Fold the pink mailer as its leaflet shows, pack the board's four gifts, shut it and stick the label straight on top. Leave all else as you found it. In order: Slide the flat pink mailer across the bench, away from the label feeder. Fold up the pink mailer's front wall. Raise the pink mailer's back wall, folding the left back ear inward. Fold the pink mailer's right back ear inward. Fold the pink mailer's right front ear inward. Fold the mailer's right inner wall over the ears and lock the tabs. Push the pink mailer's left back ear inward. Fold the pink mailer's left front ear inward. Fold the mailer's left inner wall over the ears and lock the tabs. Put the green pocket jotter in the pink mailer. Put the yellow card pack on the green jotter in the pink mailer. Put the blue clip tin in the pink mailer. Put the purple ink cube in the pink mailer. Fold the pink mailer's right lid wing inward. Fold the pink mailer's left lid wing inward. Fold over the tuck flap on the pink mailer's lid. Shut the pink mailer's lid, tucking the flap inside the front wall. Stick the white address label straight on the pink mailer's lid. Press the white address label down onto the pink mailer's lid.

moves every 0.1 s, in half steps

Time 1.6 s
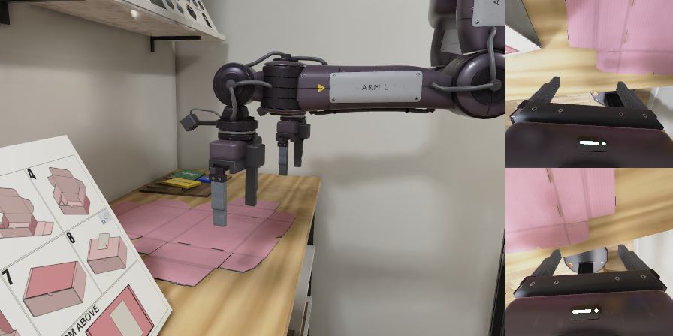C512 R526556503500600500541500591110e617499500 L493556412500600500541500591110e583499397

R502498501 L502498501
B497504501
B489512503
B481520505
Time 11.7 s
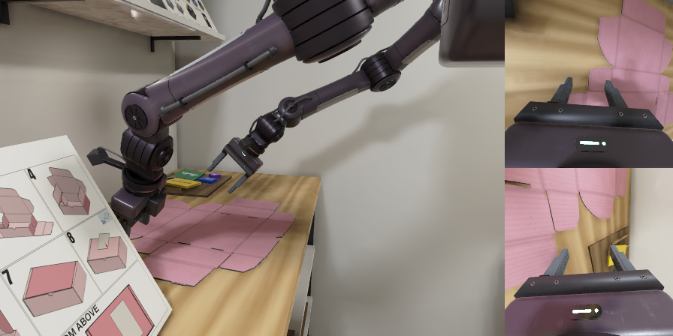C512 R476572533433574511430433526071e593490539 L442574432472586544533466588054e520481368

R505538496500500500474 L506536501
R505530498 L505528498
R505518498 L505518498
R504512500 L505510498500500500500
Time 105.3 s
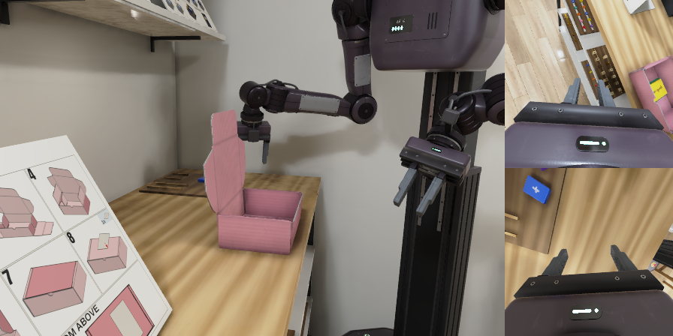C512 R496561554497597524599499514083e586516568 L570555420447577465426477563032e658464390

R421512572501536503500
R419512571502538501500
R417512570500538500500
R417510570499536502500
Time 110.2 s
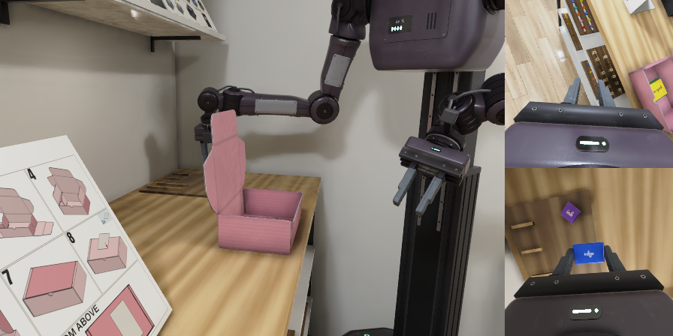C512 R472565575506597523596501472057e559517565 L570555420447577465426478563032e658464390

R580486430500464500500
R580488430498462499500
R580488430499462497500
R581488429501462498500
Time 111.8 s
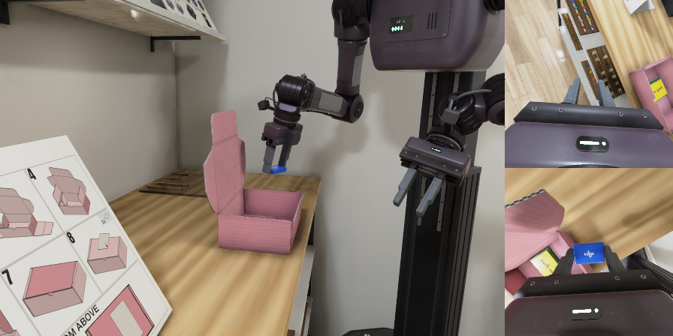C512 R514556505481597516562500578057e575517569 L570555420447577465426478563032e658464390

R459500401500462500500e444516420
R459498401500462500500
R458498403497462501500
R459506406497462501500
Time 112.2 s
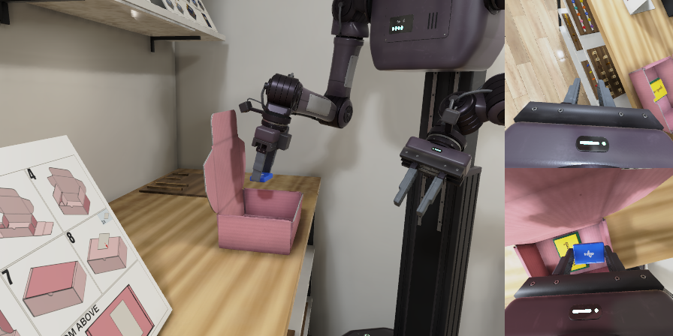C512 R504557483477597510537499593057e562519553 L570555420447577465426477563032e658464390

R467532424498470499500
R476562448498478499500
R487588474497488501500
R496594495
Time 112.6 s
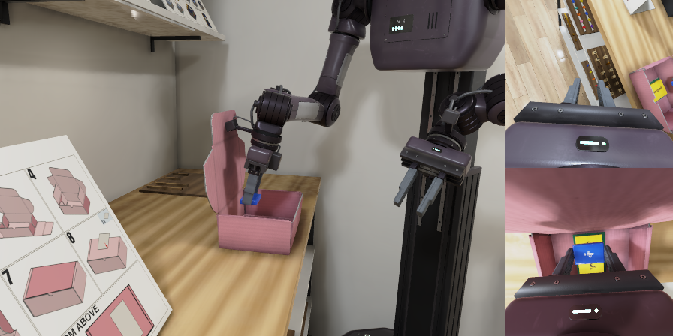C512 R499569470476597506520499598057e551517547 L570555420447577465426477563032e658464390

R502566505
R501532507
R503516504
R503512504
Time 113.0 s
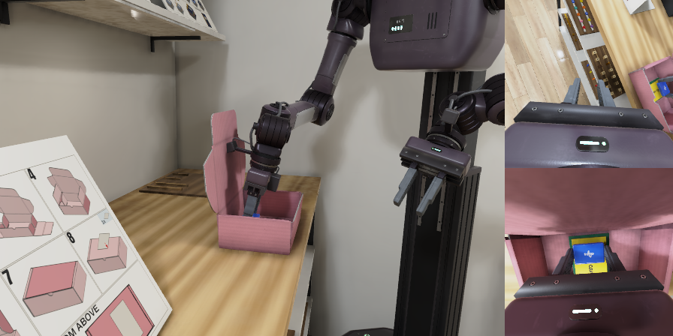C512 R499579470476597505520500598057e548516549 L570555420447577465426477563032e658464390

R501506503
hold
hold
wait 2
R500500504
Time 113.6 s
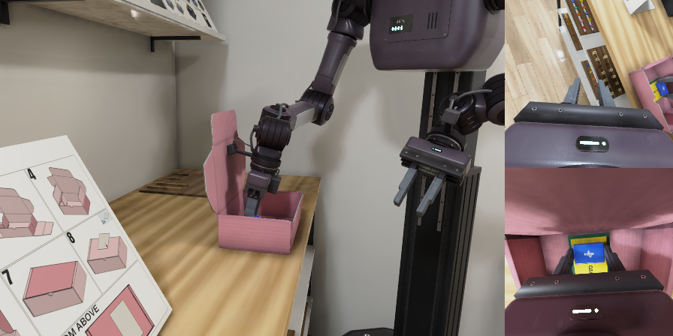C512 R499580470476597505520500598057e548516549 L570555420447577465426477563032e658464390

hold
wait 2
R503498504500500500514
hold
hold
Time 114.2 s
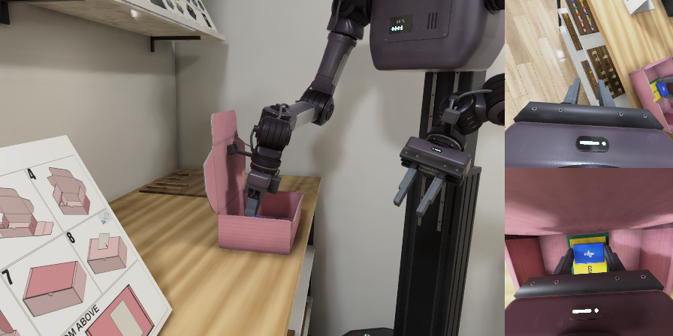C512 R499580471476597505520500598057e548516549 L570555420447577465426477563032e658464390

hold
hold
hold
R500480500
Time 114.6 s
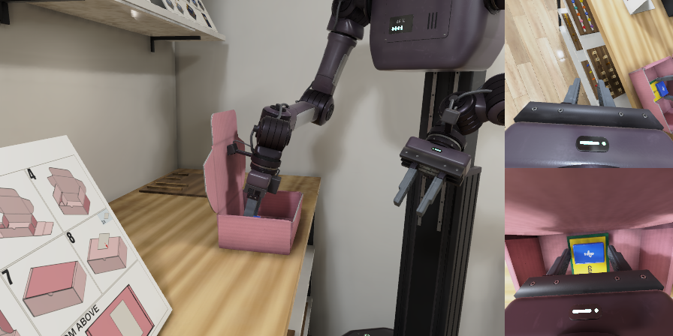C512 R499580471476597505520500598071e548516549 L570555420447577465426477563032e658464390

R500446500
R501424503
R501416503
R513434526502510501489
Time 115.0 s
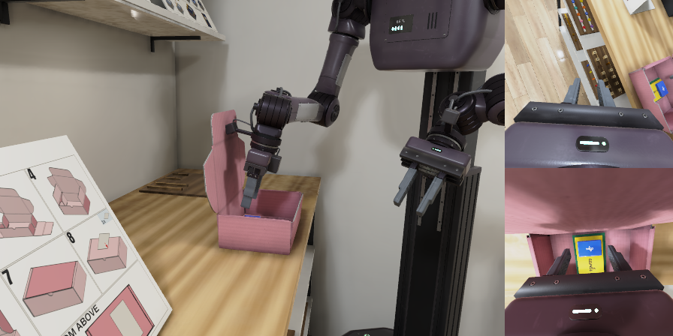C512 R498565471476597504520500598071e553517547 L570555420447577465426477563032e658464390

R529464567502530501500
R542486597500544500500e555508554
R545490608500550500500
R546490606500550500500
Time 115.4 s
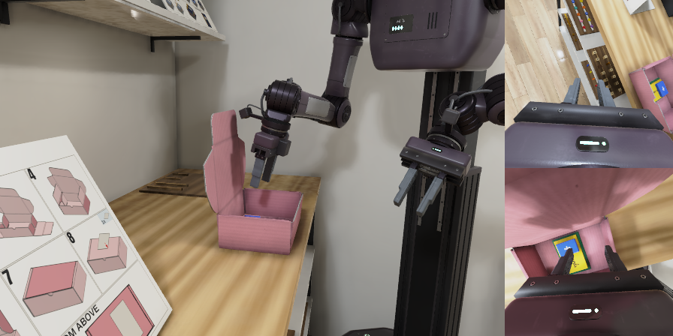C512 R506560488478597511547500588060e564519558 L570555420446577465426477563032e658464390

R544490605500548500500
R545492603501548498500
R545492603503548499500
R543492604502550501500
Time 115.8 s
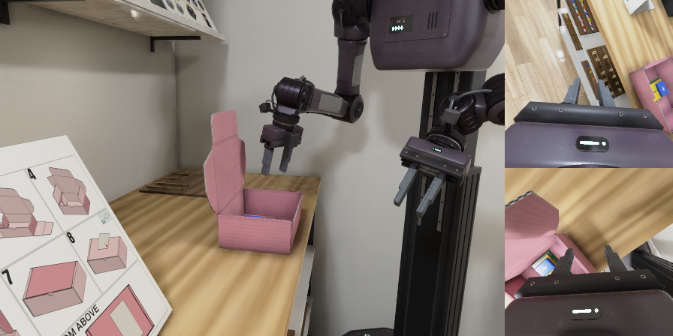C512 R516558511484597518575500566060e578515573 L570555420446577465426477563032e657464390

R537492606500550500500e570472546
R517494606500550500500e570478523
R485502601500552500500e551490494
R459508594500552500500e526504471
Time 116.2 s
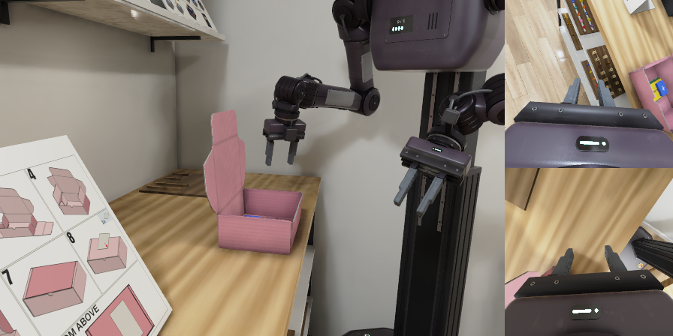C512 R519557534492597522595501532060e593511578 L571555420446577465426477563032e658464390

R441510589503550499500e498516458
R434512585503548499500
R433512584500548500500
R433512584499548502500
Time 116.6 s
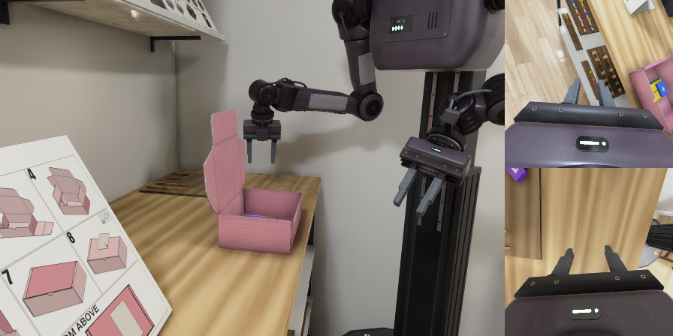C512 R506559552502597524600500494060e590515569 L570555420447577465426477563032e657464390

R434512585500546500500
R434510585502546501500
R434510582501548503500
R432512581499548502500
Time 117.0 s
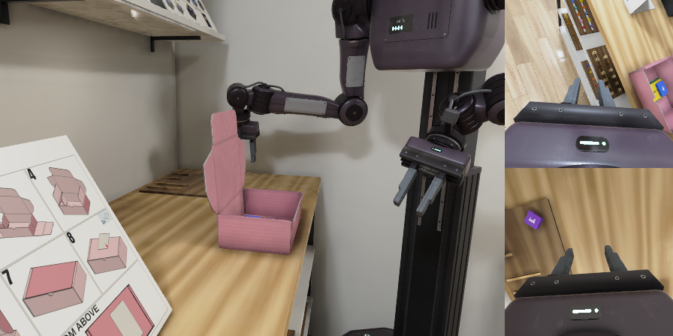C512 R492562571510597522591500459060e576518565 L570555420447577465426477563032e657464390

R431512583500546500500
R434510582502546501500
R434510582502548501500
R434510582499548502500
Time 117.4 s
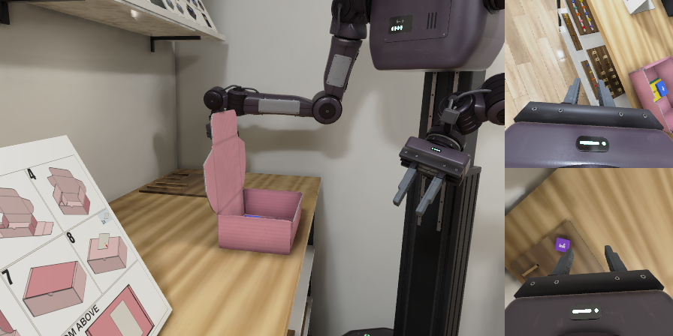C512 R477565589518597517571500429060e557516567 L570555420447577465426478563032e657464390

R434508582499546502500
R449506563502536501500
R476500530
R497498505501502503500
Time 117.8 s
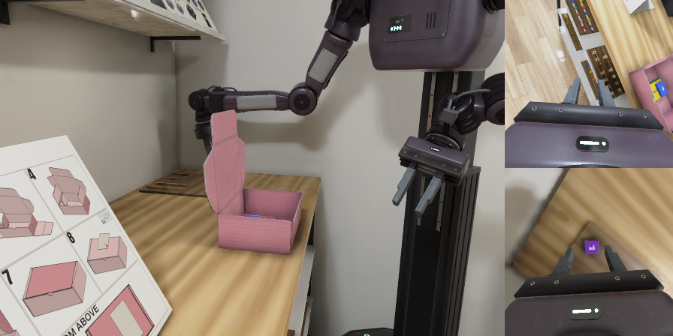C512 R467567602522597512550500414060e542510570 L570555421447577465426478563032e657464390

hold
hold
hold
hold
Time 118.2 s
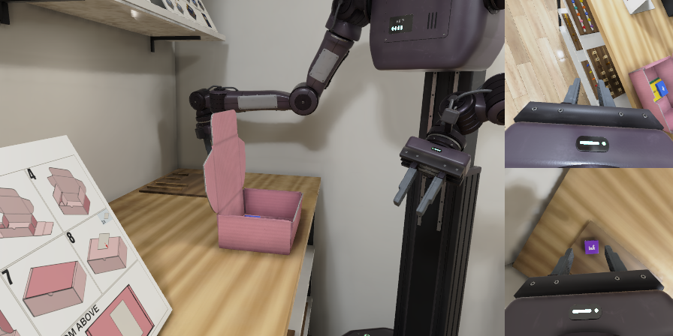C512 R467566602520597513551500414060e542510570 L570555420447577465426478563032e657464390

R499500497
R499500497
R501498498
hold
hold
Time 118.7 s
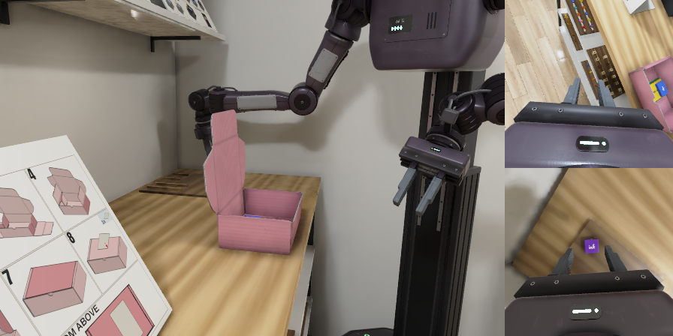C512 R466567602520597513551500414060e542510570 L570555420447577465426478563032e657464390

R505524496500502500500
R506550494
R505560496
R502554497
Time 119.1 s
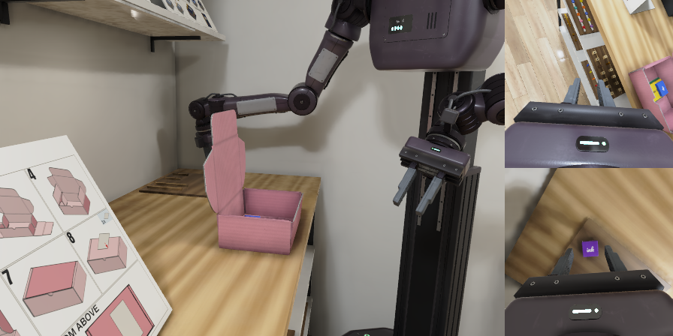C512 R467576601521597512550500413060e541510568 L570555420447577465426478563032e657464390

R503542499
R503528499
R503512499
R503502499
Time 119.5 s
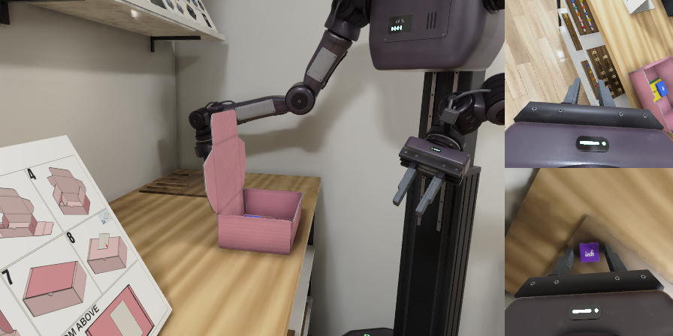C512 R467583601521597512550500413060e540509567 L570555420447577465426478563032e657464390

hold
R503498499500500500460
R502498501500500500460
R502498501500500500460
hold
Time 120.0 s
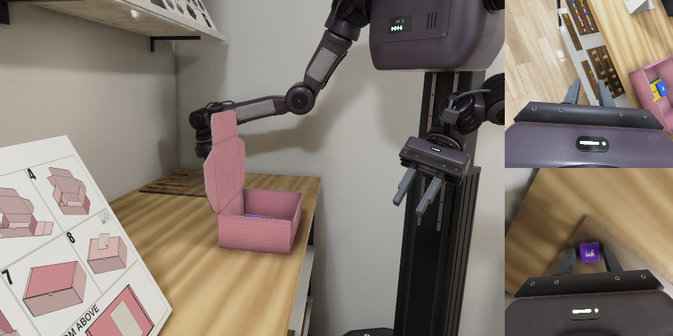C512 R467583601521597512550500413044e539509567 L570555420447577465426478563032e657464390

R503498499500500500460
R503498499500500500490
R503498499500500500490
R503498499500500500490
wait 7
R503496502
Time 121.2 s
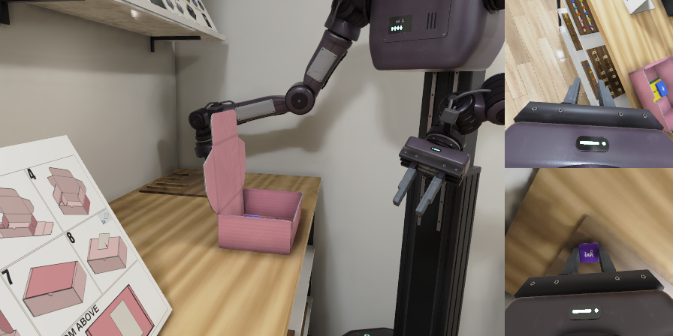C512 R467583601521597512550500413035e539509567 L570555420447577465426478563032e657464390

hold
R504496500
hold
hold
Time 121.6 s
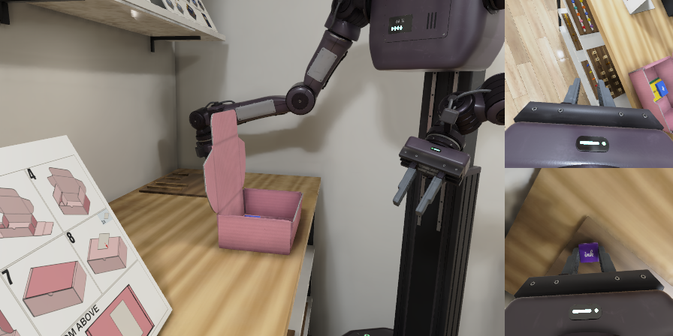C512 R467583601521597512550500413035e540510568 L570555420447577465426478563032e657464390

R503454499
R506412494499498502500
R525414472499484502500
R545438447501470498500
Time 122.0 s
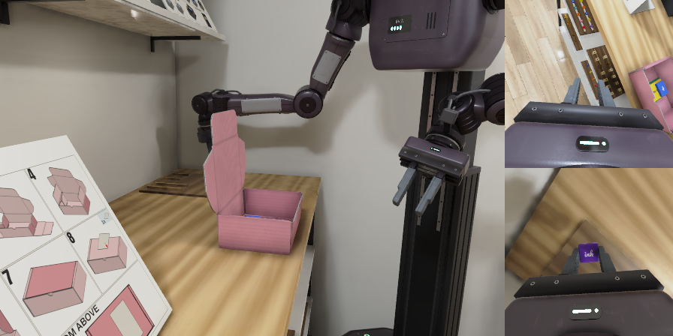C512 R470568597519597514557501418035e546512569 L570555420447577465426478563032e657464390

R558462429501460498500e577528486
R565478422499456497500
R568486419498454499500
R566488420498452499500
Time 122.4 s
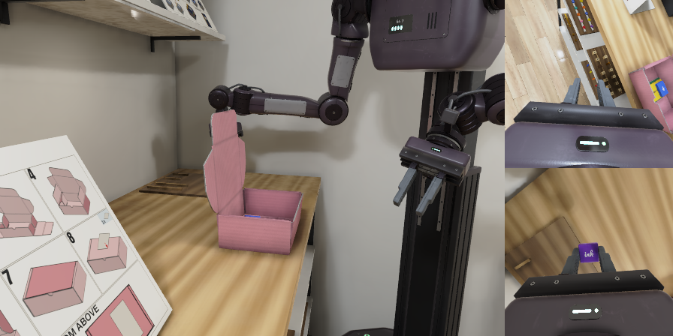C512 R484563580513597520581501441035e564517566 L570555420447577465426478563032e657464390

R566490420501452498500
R566488420501454498500
R566488418498454499500
R566488418498452499500
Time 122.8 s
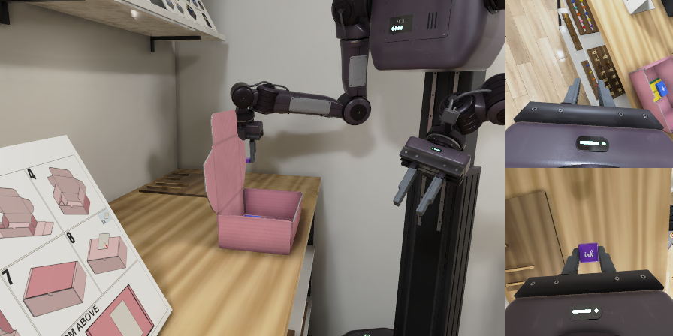C512 R498561562506597524596501473035e581517567 L570555420447577465426478563032e657464390

R566488420498452499500
R566490420498452499500e547484522
R566490420500454500500e537482528
R566488420500454500500e523482536
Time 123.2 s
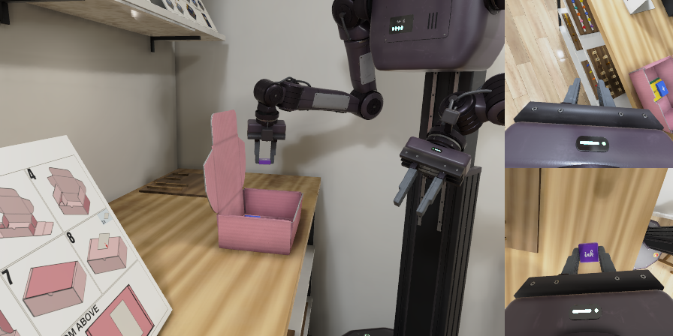C512 R512558544497597525600501509035e592513573 L570555420447577465426477563032e657464390

R564488419499452497500e507482541
R559490419499452497500e489488535
R541492411498450499500e465502517
R519496401498450499500e446518490
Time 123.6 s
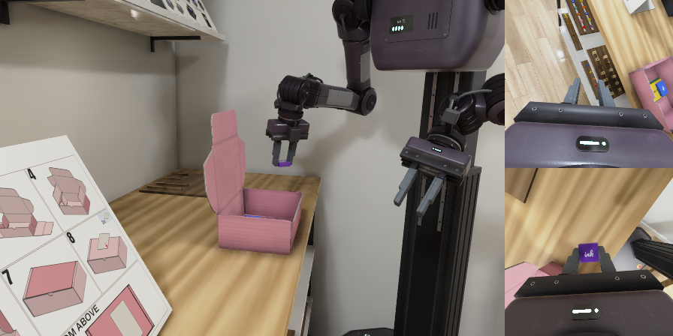C512 R522556525489597522590500545035e589510581 L571555420446577465426477563032e657464390

R497498395500450500500e436528462
R483502394500450500500e436530446
R479502394498452499500
R481500395498452499500
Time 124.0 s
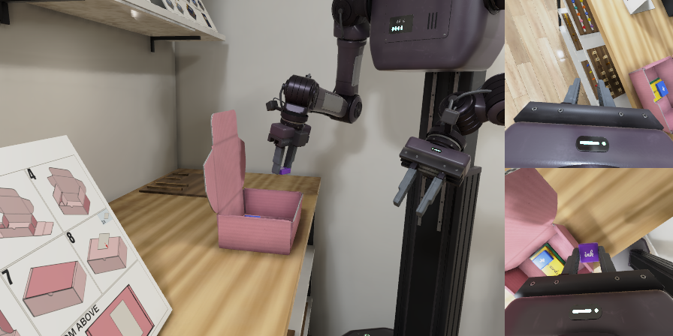C512 R519556501482597517567500574035e575516570 L570555420447577465426477563032e657464390

R481500395498452499500
R480500397500452500500
R480500397500452500500
R480506400497452501500
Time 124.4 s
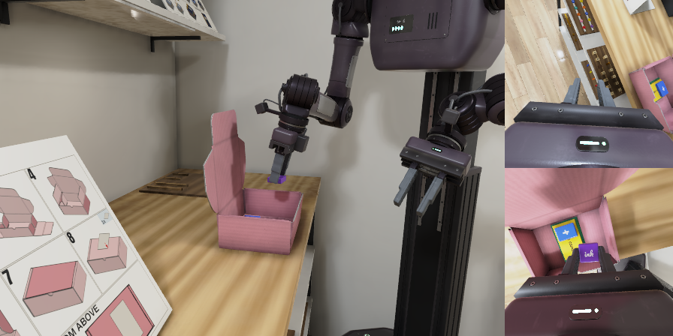C512 R514557478477597510536499593035e564519555 L570555420447577465426477563032e658464390

R486532419497462501500
R489564446498474499500
R493588476498486499500
R497594496
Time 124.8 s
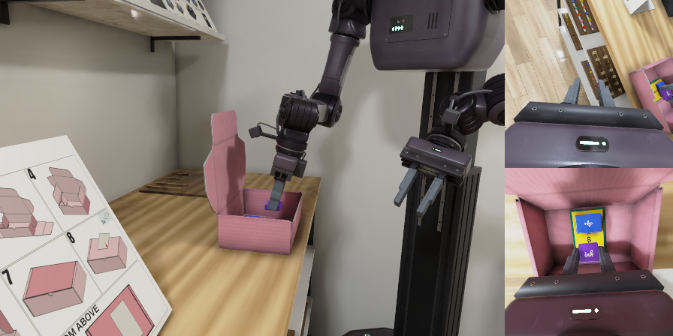C512 R512572467476597506519499598035e554518548 L570555420447577465426477563032e658464390

R500566504
R502530505
R502514505
R503512504
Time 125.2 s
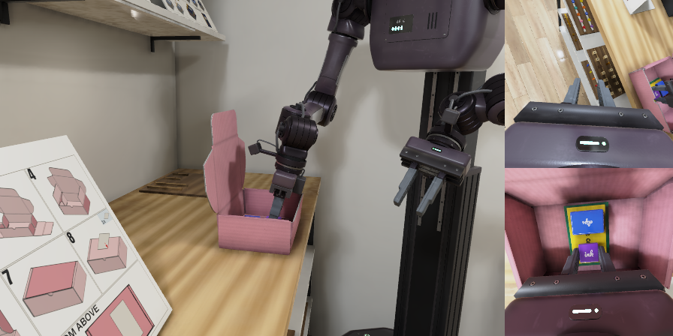C512 R512579468476597505520500598035e551517550 L570555420446577465426477563032e658464390

R501506503
hold
R500500504
hold
hold
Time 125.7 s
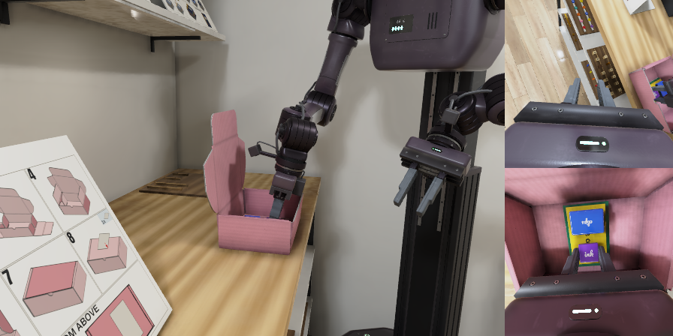C512 R512580468476597505520500598035e551517550 L570555420446577465426477563032e658464390

hold
hold
R500500504
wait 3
R499498502500500500515 L485500531500520500500
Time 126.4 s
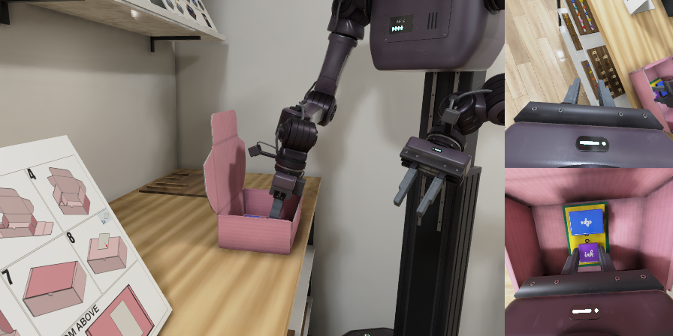C512 R512580468476597505520500598035e551517550 L570555420447577465426477563032e658464390

R499492502500500500514 L472500553500538500500
R500464500 L480498539500528500500
R502434501 L494498515
R503418502
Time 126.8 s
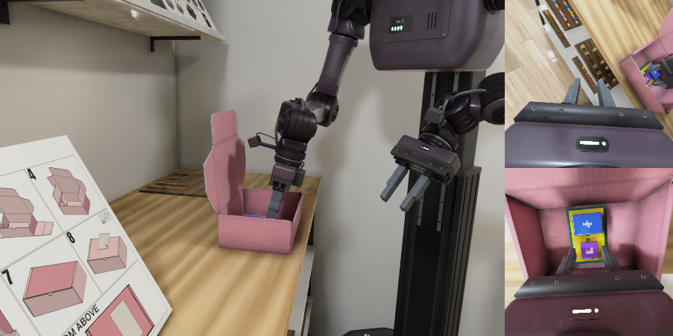C512 R512573468476597505520500598049e553517550 L566555427441577475439478576032e655464390

R503418504 L503500502
R501428503e525504472
R499442502
R499468502
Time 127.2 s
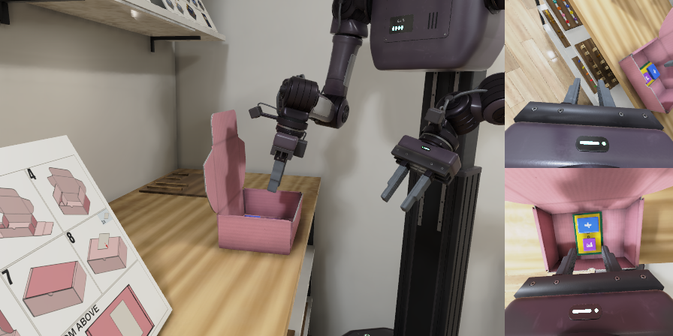C512 R512557468476597505520500598049e559518546 L566555427441577475439477576032e655464390

R501490503
R501498503
hold
hold
R500496500499500502500
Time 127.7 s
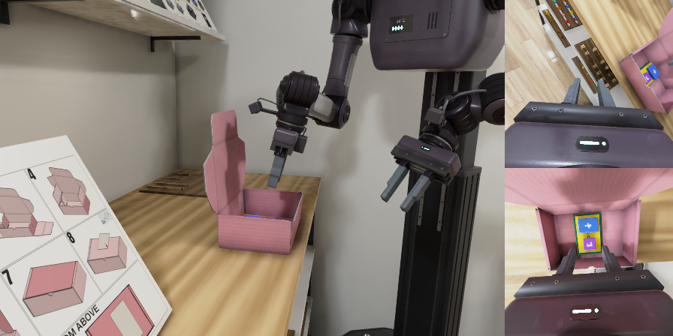C512 R512556468476597505520500598049e560518545 L566555427441577475439477576032e655464390

R498490492497498505500
R496484482493494508500
R495476472492490509500
R495468463490488513500
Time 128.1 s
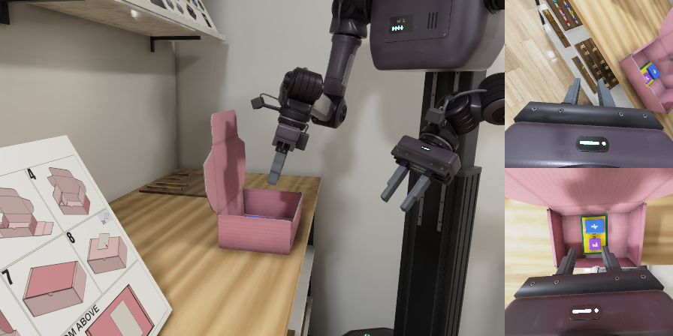C512 R512552464471596500516504599049e556518545 L566555427441577475439477576032e655464390

R497462457488484518500e454490504
R500458452487480520500e445486508
R503458449486478522500e442480506
R510458449484476521500e439476507
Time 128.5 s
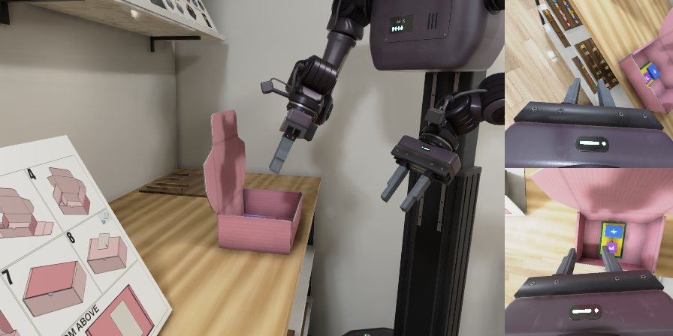C512 R511544453458590487500515599049e545515546 L566555427441577475439477576032e655464390

R517462452484472521500
R522468460486470522500
R527478472488470521500
R529488482489470519500
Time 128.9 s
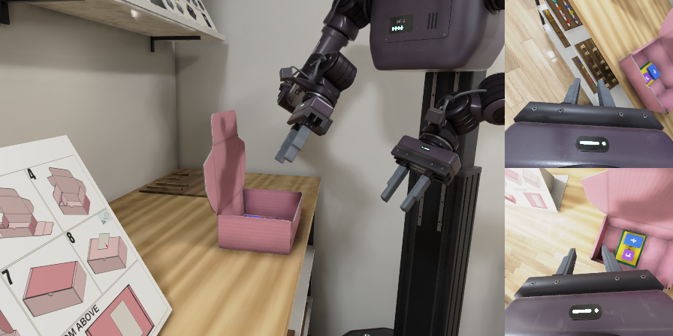C512 R516537443449580468476523594049e531507549 L566555427441577475439477576032e655464390

R529498493491470516500e436452524
R527508508494470515500e442450530
R524518523496470511500e446446532
R519526536500474509500e452444533
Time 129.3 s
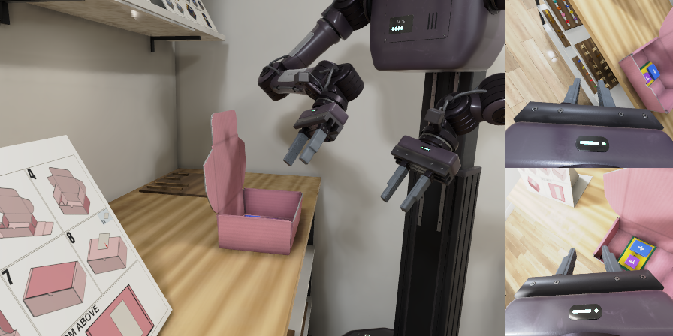C512 R522539444449572452453523585049e517495554 L566555427441577475439477576032e656465390

R513532546502478505500e460442535
R507534557503480502500e465442538
R505534565503484499500e472446542
R502534570504488497500e479450541
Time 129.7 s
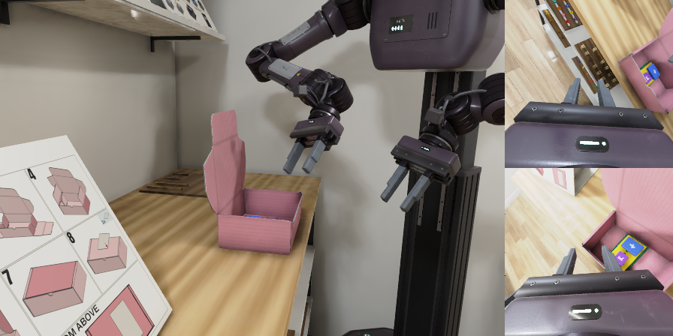C512 R523546456455572446440520577049e509482563 L566555427441577475439477576032e655465390

R498530570504490497500e485452540
R496524569505494496500e488454537
R498520565503498495500e492458535
R498516561503500495500e496462532
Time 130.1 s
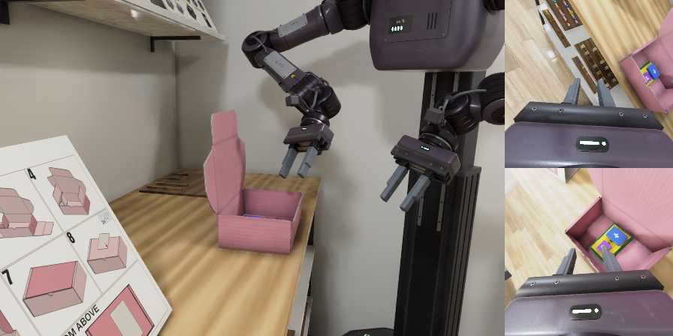C512 R523552470460574446437520575049e506471571 L566555427441577475439477576032e655464390

R499514555501500494500e500468530
R498510545500500496500e500474525
R501506535502500497500e501482519
R501504526502502497500e501486514
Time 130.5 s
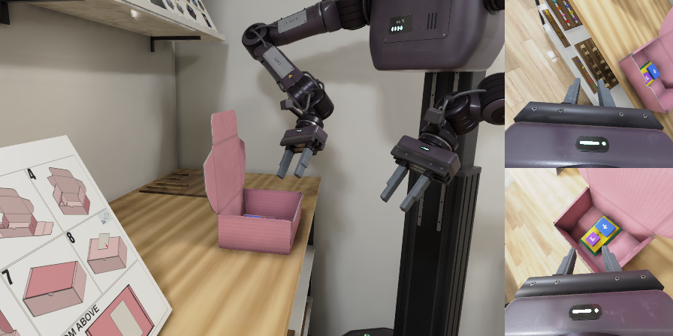C512 R522554480463576447438522575049e506466577 L566555427441577475439477576032e655465390

R502502517e501492507
R501500510e499494502
hold
hold
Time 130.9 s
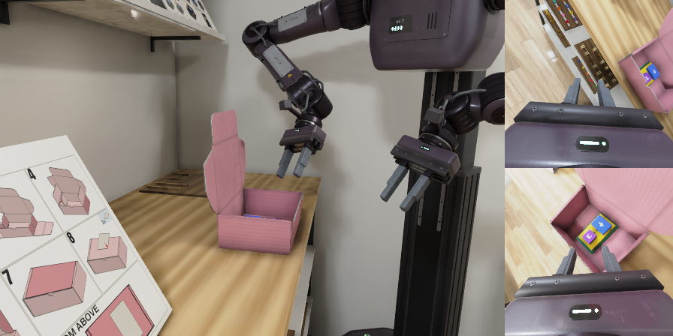C512 R522554482463577448439522576049e506464578 L566555427441577475438477576032e655464390

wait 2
B500500499
B503504492
B509511478
B515519462
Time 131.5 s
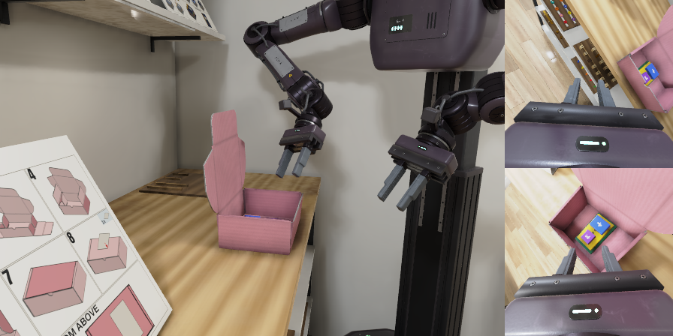C512 R521554484462577449441522578049e508464579 L564554427440577477441478577032e652464386

B521525448
R501500494500500500500 B525529439
B528532433
B529533431
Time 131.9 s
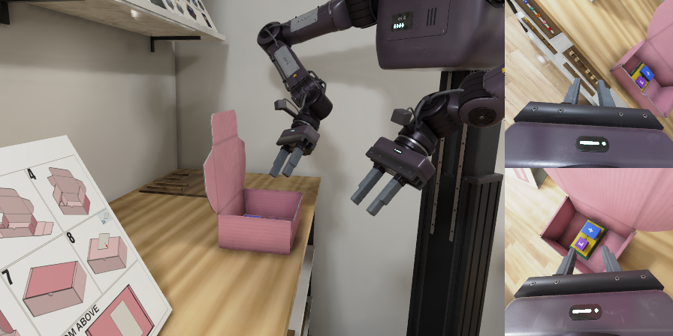C512 R516555485453577456456522587049e520464582 L548555422437577488455477587032e627464367

B527531434
B524527440
B520523450
B515518463
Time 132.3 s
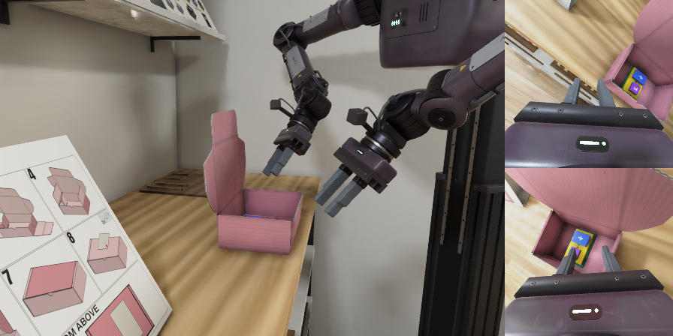C512 R511555488446577466472522594049e532464583 L530555420436577500472477593032e599464352

B508510479
B503505490
B501508487
B502517473
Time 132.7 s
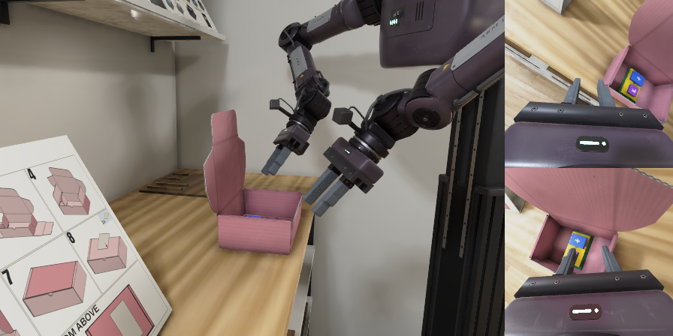C512 R510554490444577469477522595049e537464583 L526555421436577503477478595032e591464349

B503527457
B505536444
B507541435
B508543432
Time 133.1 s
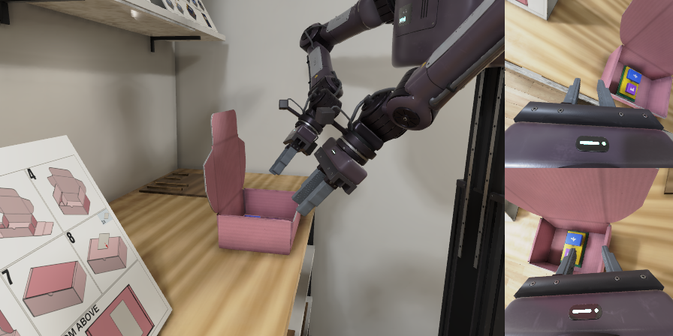C512 R515554491440577478493522597049e555464579 L519555421437577513493477597032e572464340

B507541434
B506537440
B505531449
B503523462
